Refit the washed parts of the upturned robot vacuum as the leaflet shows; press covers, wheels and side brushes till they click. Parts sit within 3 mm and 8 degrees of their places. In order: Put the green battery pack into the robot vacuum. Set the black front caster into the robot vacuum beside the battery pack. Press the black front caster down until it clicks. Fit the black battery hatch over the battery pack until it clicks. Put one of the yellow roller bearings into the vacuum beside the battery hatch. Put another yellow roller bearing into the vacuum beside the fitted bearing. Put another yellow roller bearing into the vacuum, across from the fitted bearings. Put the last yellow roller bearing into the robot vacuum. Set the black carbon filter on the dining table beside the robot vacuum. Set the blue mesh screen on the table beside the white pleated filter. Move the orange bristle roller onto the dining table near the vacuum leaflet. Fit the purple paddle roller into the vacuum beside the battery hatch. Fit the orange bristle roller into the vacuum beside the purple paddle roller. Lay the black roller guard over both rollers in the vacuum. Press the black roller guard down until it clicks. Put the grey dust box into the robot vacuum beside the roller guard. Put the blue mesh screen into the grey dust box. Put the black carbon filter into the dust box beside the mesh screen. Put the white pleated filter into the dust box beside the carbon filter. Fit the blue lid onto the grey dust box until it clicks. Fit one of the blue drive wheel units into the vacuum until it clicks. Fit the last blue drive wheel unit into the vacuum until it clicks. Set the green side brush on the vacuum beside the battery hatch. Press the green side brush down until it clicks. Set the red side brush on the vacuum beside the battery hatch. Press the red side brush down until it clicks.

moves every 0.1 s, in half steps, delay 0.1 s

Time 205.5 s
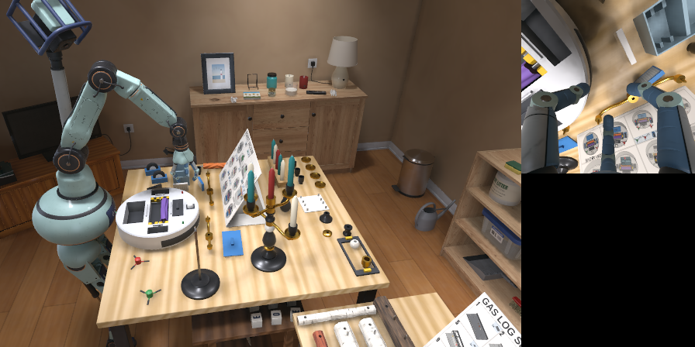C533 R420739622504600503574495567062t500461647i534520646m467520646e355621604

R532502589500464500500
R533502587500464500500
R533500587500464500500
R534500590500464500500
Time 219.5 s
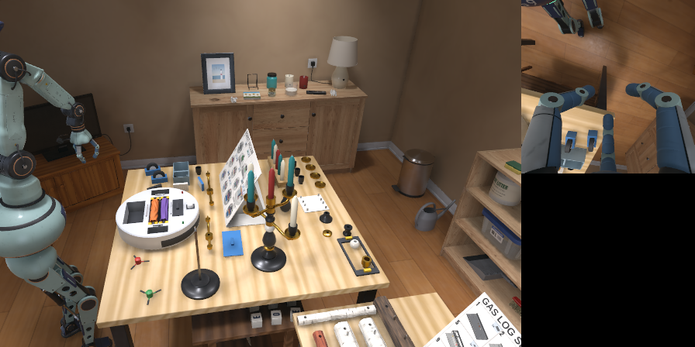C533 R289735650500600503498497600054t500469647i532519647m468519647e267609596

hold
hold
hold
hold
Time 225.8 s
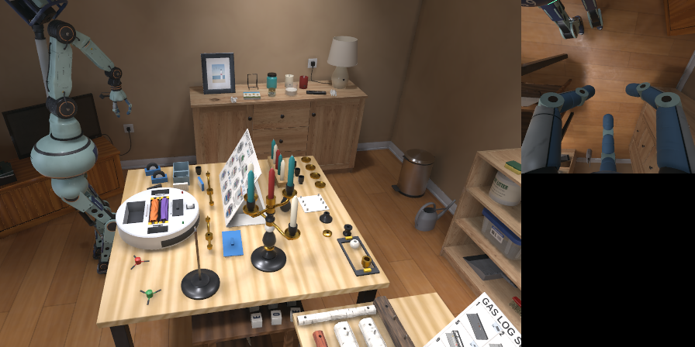C533 R292736786501600503525497597054t500469647i532519647m468519647e256609740

B516503495
B519503494
B523504493
B527504492
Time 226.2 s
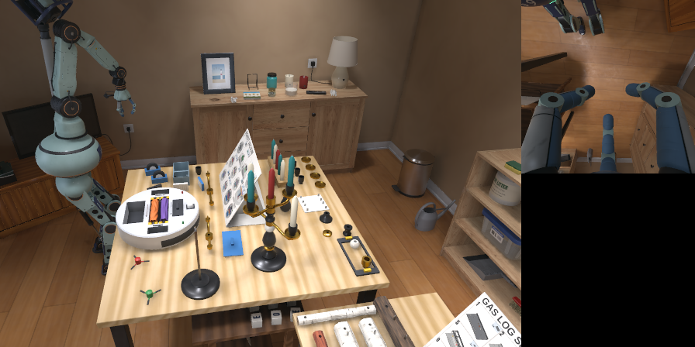C533 R299736790501600502526498597054t500469647i532519647m468519647e263609744

B531505491
B534506490
B537506488
B541507487
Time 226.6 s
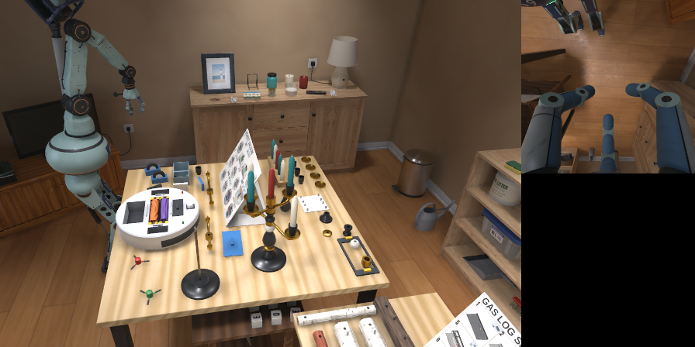C533 R313736796501600502529497596054t500469647i532519647m468519647e276609752

B544507487
B548508486
B551508485
B553509484
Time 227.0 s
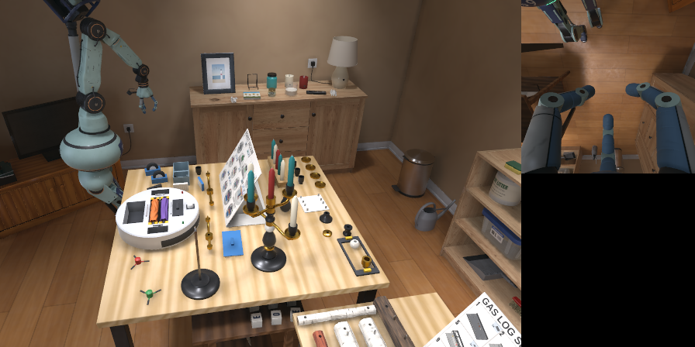C533 R333736804501600502533497594054t500469647i532519647m468519647e295609762

B556509483
B559509482
B561510481
B564510481
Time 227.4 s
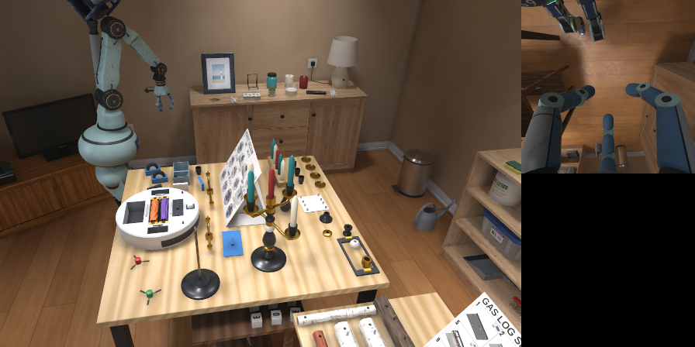C533 R358736813501600502538497593054t500469647i532519647m468519647e318609773

B566510480
B567511480
B569511479
B570511479
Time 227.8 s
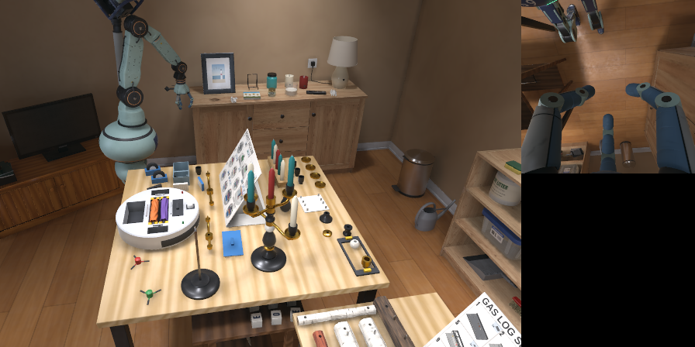C533 R388736821501600502543497590054t500469647i532519647m468519647e346609784

B571511478
B573511478
B574511478
B574512478
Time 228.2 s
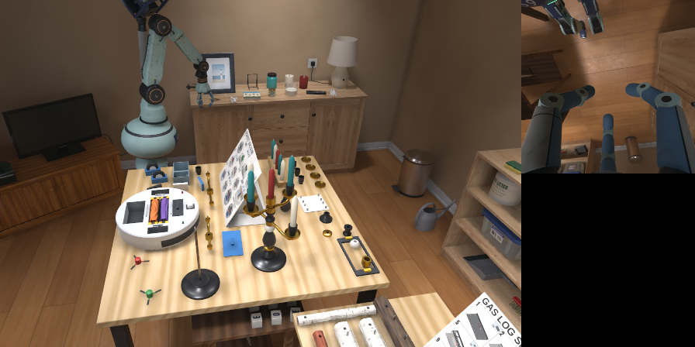C533 R421736828501600502549497587054t500469647i532519647m468519647e377609794

B574512477
B575512477
B575511477
B575511477
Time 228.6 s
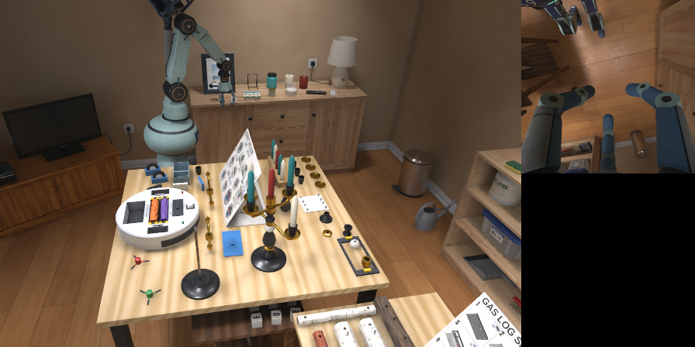C533 R455736834501600502555498583054t500469647i532519647m468519647e409609802

B575512477
B573512478
B572511478
B571511479
